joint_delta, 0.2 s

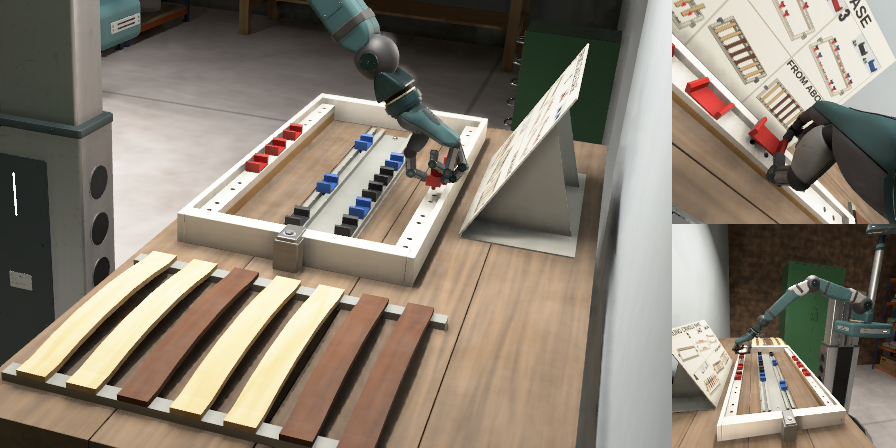R joints 96 67 69 5 -9, -5 -719 68, -10 -4 -99, 2 -100 4, 12, tips 18 28 107, 18 64 108, 6 45 63. Torso joints 716. Base. Camera -1522 -952 649, 89 23 -40, 28 -96 7

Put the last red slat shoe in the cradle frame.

R506517487495499488t500506497i501493497m500500501 B500500500
